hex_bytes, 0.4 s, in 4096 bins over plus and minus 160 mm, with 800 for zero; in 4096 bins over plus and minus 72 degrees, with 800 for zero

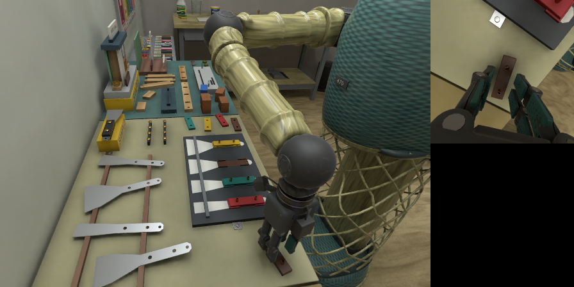R 153 475 300, 0 100 1, 91 0 42, 36. Base. Camera 523, 2 59 81, 100 -4 0

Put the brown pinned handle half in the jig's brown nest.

7FA80B864800800800B38800800800
